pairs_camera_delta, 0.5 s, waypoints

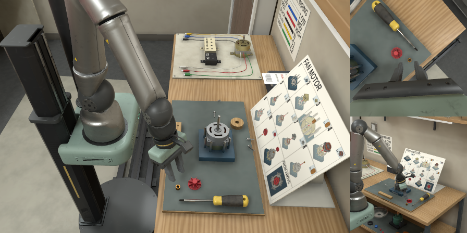R 3 168 859, 21 81 55, -66 53 -53, 30. Base. Camera 802, -2 -72 -69

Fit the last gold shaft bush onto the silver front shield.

position x=+6 y=+44 z=+32 rotation rx=+0.0 ry=+0.0 rz=+0.8 | base forward=+0 left=+0 turn_left=+0.0
